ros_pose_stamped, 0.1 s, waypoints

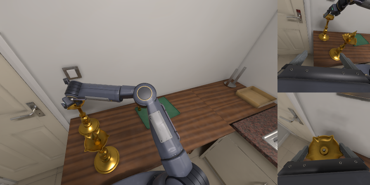R 616 197 1116, 55 33 -76, 51 -86 0, 105. L 184 314 1168, 78 -21 -59, -18 -98 11, 110. Base. Head -19 41. Camera 51 -26 1599, 71 -24 -66, -32 -95 0
right_pose: {position: {x: 0.6157, y: 0.1970, z: 1.1157}, orientation: {x: -0.906, y: -0.249, z: -0.331, w: 0.091}}
right_gripper: {position: 0.1054}
left_pose: {position: {x: 0.1842, y: 0.3142, z: 1.1676}, orientation: {x: 0.890, y: -0.058, z: 0.443, w: 0.089}}
left_gripper: {position: 0.1100}
base: {forward: 0.0000, left: 0.0000, turn_left: 0.000}
head: {pan: -0.329, tilt: 0.722}

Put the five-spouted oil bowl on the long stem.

right_pose: {position: {x: 0.6157, y: 0.1970, z: 1.1117}, orientation: {x: -0.907, y: -0.249, z: -0.326, w: 0.089}}
right_gripper: {position: 0.0955}
left_pose: {position: {x: 0.1850, y: 0.3142, z: 1.1675}, orientation: {x: 0.890, y: -0.058, z: 0.443, w: 0.089}}
base: {forward: 0.0002, left: 0.0000, turn_left: 0.000}
head: {pan: -0.313, tilt: 0.719}
